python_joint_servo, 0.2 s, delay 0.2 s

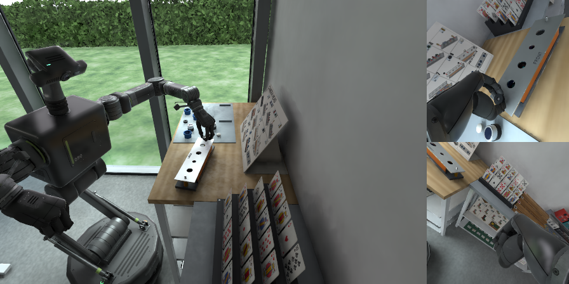R joints 121 94 -78 137 -83 80 -152, 343 -307 167, 0 0 -100, 94 33 0, 0, tips 21 44 80, 17 48 125, 6 43 74, -10 40 66, -22 39 59. L joints 97 83 -81 113 88 -59 6, 474 356 69, -1 1 -100, -91 42 1, 18, tips 17 -30 124, 24 -63 124, 5 -64 124, -10 -41 57, -21 -40 52. Torso joints 183. Base. Camera 837 -506 654, -29 78 -55, 94 33 -3
right.servo_j([2.104, 1.632, -1.365, 2.397, -1.442, 1.396, -2.660])
right.gripper.move(0.000)
right.move_thumb(0.021, 0.044, 0.080)
right.move_index(0.017, 0.048, 0.125)
right.move_middle(0.006, 0.043, 0.074)
right.move_ring(-0.010, 0.040, 0.066)
right.move_little(-0.022, 0.039, 0.059)
left.servo_j([1.686, 1.445, -1.421, 1.969, 1.539, -1.034, 0.105])
left.gripper.move(0.018)
left.move_thumb(0.017, -0.030, 0.124)
left.move_index(0.024, -0.063, 0.124)
left.move_middle(0.005, -0.064, 0.124)
left.move_ring(-0.010, -0.041, 0.057)
left.move_little(-0.021, -0.040, 0.052)
torso.move(0.183)
base.move(0.000, 0.000, 0.000)

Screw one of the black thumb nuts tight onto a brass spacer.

right.servo_j([2.106, 1.631, -1.364, 2.396, -1.441, 1.398, -2.659])
right.move_middle(0.006, 0.043, 0.075)
left.servo_j([1.708, 1.292, -1.445, 1.602, 2.095, -1.298, -0.982])
left.gripper.move(0.004)
left.move_thumb(0.016, -0.059, 0.112)
left.move_index(0.022, -0.051, 0.120)
left.move_middle(0.006, -0.050, 0.119)
left.move_ring(-0.010, -0.042, 0.056)
left.move_little(-0.021, -0.042, 0.051)
